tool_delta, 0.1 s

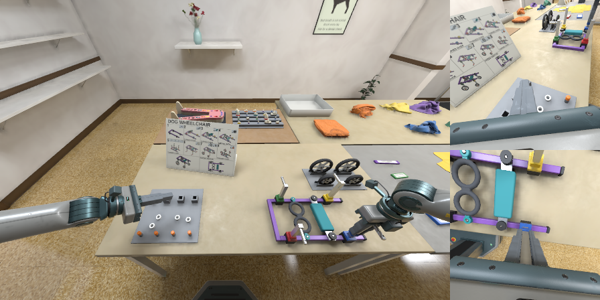R 512 626 212, 0 100 0, 100 0 1, 15. L -234 569 328, 72 50 48, 56 0 -83, 0. Base. Head 0 43. Camera 710, 0 68 73, 100 0 0

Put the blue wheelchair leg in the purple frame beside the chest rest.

R501500520500500500485 L500500500500500500500 B500500500
